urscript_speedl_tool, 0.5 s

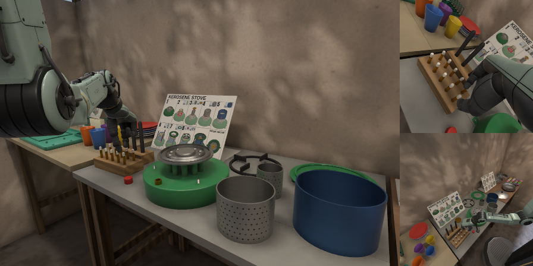R -296 242 797, 0 100 0, 14 0 99, 16, tips 20 31 148, 20 80 150, 8 52 89, -14 48 79. Base. Camera 357, -1 25 97, 100 3 0

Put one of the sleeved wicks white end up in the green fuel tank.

speedl(in_tool([-0.001, -0.003, 0.053, 0.00, 0.00, 0.00]), a=5)
rq_move(243)
set_thumb([-0.001, 0.017, 0.001])
set_index([0.004, -0.022, 0.002])
set_middle([0.000, 0.000, 0.000])
set_ring([0.000, 0.000, 0.000])
set_base([0.000, 0.000, 0.000])
